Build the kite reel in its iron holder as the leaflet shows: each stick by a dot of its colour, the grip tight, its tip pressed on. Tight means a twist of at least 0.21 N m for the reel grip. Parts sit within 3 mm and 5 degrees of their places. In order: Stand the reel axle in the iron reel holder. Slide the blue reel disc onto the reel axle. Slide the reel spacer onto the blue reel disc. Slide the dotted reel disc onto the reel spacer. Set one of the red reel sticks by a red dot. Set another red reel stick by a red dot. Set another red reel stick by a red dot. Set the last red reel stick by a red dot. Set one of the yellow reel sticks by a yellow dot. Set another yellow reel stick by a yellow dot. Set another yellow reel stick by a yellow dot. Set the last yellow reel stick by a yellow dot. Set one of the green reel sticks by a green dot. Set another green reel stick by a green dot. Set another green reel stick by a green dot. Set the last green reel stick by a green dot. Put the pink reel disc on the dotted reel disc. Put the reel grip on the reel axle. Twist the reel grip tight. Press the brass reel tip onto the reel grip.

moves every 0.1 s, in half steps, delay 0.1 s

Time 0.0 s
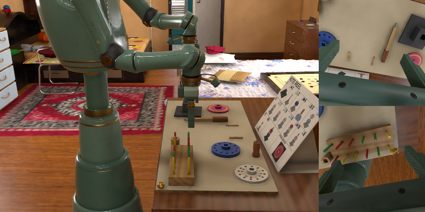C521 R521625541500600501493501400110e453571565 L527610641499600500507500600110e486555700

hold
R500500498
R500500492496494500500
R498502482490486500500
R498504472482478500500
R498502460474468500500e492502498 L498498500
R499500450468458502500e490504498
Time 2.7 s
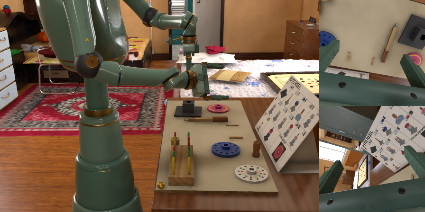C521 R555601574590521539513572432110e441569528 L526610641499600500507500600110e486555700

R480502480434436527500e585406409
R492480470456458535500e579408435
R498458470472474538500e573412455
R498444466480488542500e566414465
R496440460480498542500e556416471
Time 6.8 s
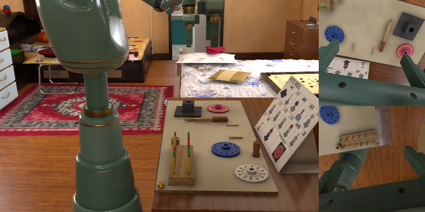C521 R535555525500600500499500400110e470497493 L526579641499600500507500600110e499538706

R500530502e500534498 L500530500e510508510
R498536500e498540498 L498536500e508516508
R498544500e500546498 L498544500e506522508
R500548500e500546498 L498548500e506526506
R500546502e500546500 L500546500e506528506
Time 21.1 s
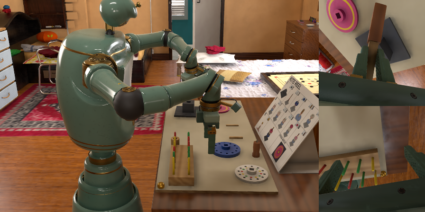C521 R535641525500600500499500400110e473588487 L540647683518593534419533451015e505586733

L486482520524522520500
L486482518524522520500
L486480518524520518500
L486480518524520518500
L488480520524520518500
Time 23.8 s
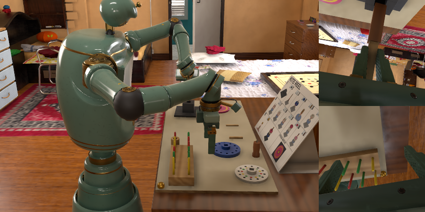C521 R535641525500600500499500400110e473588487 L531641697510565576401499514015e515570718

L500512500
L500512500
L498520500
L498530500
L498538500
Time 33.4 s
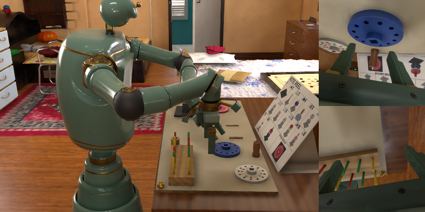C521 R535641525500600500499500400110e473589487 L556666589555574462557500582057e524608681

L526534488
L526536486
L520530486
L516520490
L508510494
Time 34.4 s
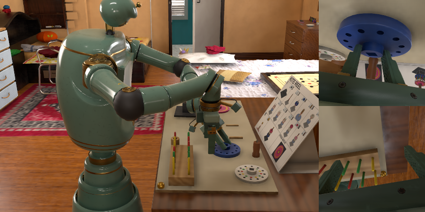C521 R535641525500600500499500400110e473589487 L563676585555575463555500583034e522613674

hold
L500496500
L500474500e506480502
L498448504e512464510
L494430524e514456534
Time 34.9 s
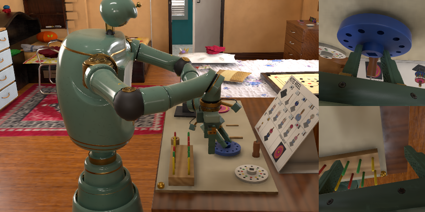C521 R535641525500600500499500400110e473589487 L563672585555575463556500583034e523611674

L493426548e513454558
L491430574500502500500e507454582
L487444590e497460596
L485448600500502500500e487462602
L487450600e479462600
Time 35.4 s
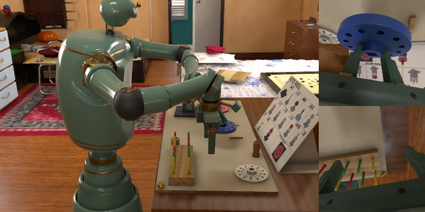C521 R535641525500600500499500400110e473589487 L560655603555575462556500583034e525600691

L487450600500502500500e471460600
L487450598
L487450598502502500500
L487450600502502500500
L485450600
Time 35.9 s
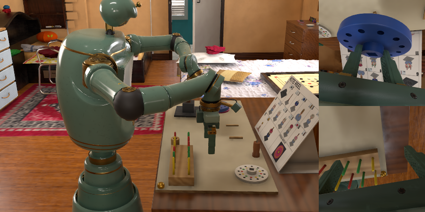C521 R535641525500600500499500400110e473588487 L557641630554575462558500581034e516590718

L485450598500502500500
L487450600
L487450600500502500500
L485450598
L483450598500502500500
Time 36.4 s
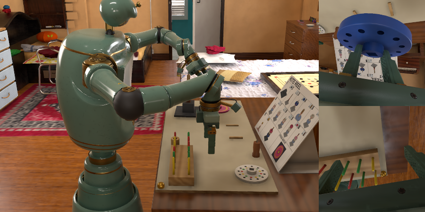C521 R535641525500600500499500400110e473588487 L553628656554574460559500580034e495583741

L475450596
L465450596
L455450589502502502500
L447452583
L439456579500502500500
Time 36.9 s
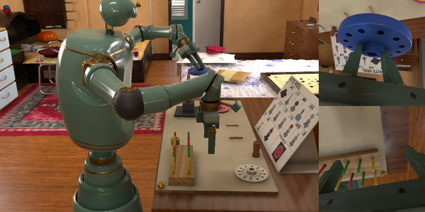C521 R535641525500600500499500400110e473588487 L544615681553575460561500579034e468583754

L439464575500502500500e402526513
L451492557e424526505
L470522534e446520501
L486528516e470512500
L494520506
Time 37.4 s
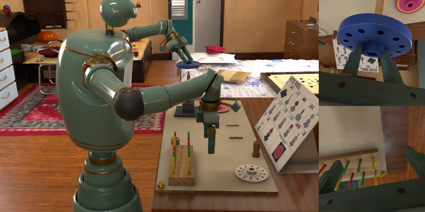C521 R535641525500600500499500400110e473589487 L532612696553575459561500579034e445589757

L498510500
L500506500
hold
hold
hold
L500508500
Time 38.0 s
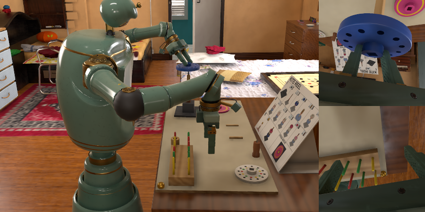C521 R535641525500600500499500400110e473589487 L532615696552575459561500579034e444589757

L504518500498500500500
L504524500
L500524500
L498522500
L498522500
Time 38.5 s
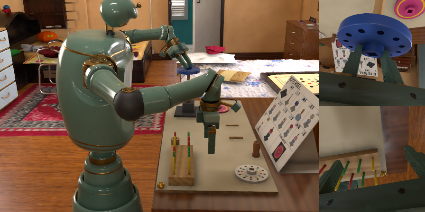C521 R535641525500600500499500400110e473589487 L533620696552574459561501579034e443590757

L500518500
L500514500
L500512500
L498516500
L498528500
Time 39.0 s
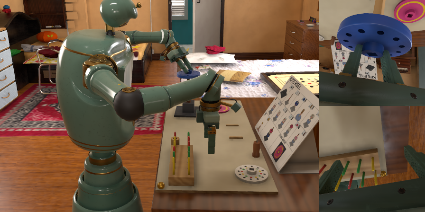C521 R535641525500600500499500400110e473589487 L533625696552574459561501579034e443590756

L498540500
Re498500500 L498548500e500508500
L498552500e502506498
L498552500e506500498
L498554500e508500498
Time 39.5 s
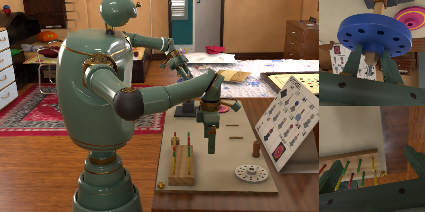C521 R535641525500600500499500400110e473589487 L533636696552574459561501579034e442590756

L500552500e510504498
L498550500
L498544500
L498534500
L498524500
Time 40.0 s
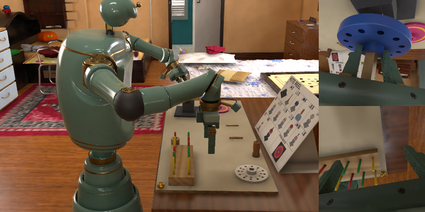C521 R535641525500600500499500400110e473589487 L533650696552574459561501579034e445591757

L498516500
hold
hold
hold
L500502500500500502518
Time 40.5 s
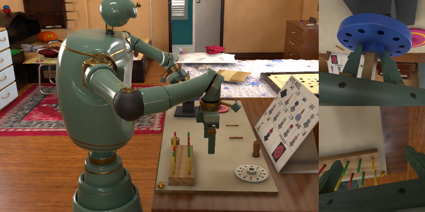C521 R535641525500600500499500400110e473589487 L532654696553574459561500579034e446590757

hold
hold
hold
L492490504
L480474514
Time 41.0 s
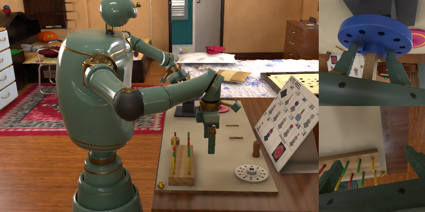C521 R535641525500600500499500400110e473589487 L532654696552575459561501579052e447590757

L472456520
L468444524e436508491
Re500496500 L476430518e446508491
Re500498500 L490412508e472500494
Re500502500 L500400500e496496500
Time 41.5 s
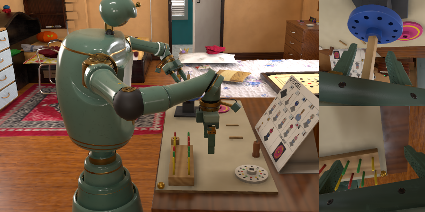C521 R535641525500600500499500400110e473588487 L526639701552575459561501579052e433592755

Re500504500 L504394496500502500500e512492504
L512404482504506502500e542486508
L528420458508512502500
L543454433512518504500
L551496419514522506500
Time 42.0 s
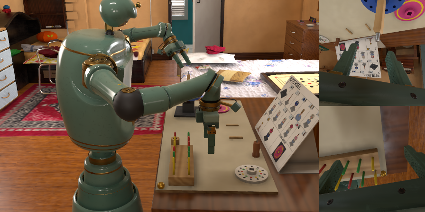C521 R535641525500600500499500400110e473589487 L530615695549577459566498575052e441588756

L547528415516524506500
L541540414516526506500
L531544412518526506500
L519546408518526506500e615488455
L503546404518526506500e609488445
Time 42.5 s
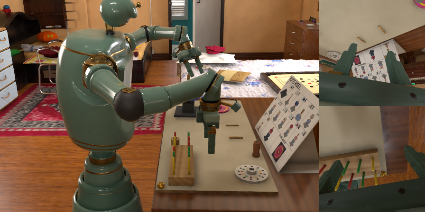C521 R535641525500600500499500400110e473589487 L541624672533586462582493557052e477583752

L487544406518524506500e599490439
L473542408516524506503e589494435
L463542408516524506500
L457542410516524506500
L455540413516524506500
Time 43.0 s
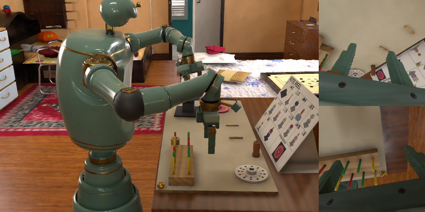C521 R535641525500600500499500400110e473589487 L535636646520594471593491535055e503581734

L455538413514524506500
L455538413514524506500
L455538413516524506503
L455538413516524506500
L455540413516524506500
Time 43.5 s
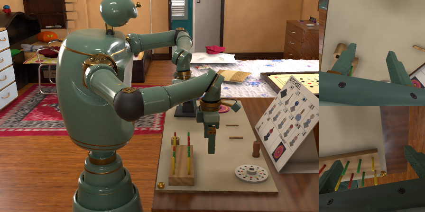C521 R535641525500600500499500400110e473589487 L524647622509598483599493512058e522581707

L455538413514522506500
L457536414514522506500
L457536416514524506500
L461536426512520506500
L471530444510514504500
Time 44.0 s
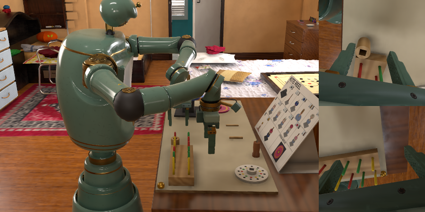C521 R535641525500600500499500400110e473589487 L512658599501600496599499489058e527585673

L482524468506510502500
L492518486
L498512498
L500506500
hold
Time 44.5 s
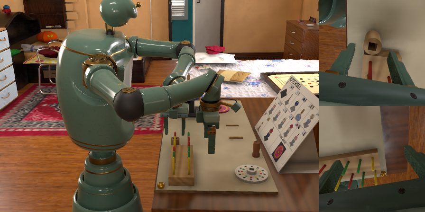C521 R535641525500600500499500400110e473589487 L509663593499600500599501483058e525589661

L500500500
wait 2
L500518502500498500500
L500536504
L500538502500498500500
L500530502
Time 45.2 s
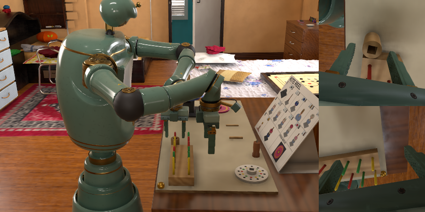C521 R535641525500600500499500400110e473589487 L509668593499600500599501484058e525592661

L498518500
hold
hold
L500498502500500500460
L500498502500500500460
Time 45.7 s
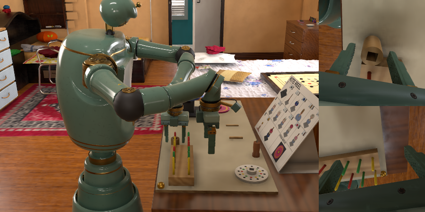C521 R535641525500600500499500400110e473589487 L509672593499600500599501485058e524595661

L500498500500500500460
hold
L500496500
L500476504
L502456512
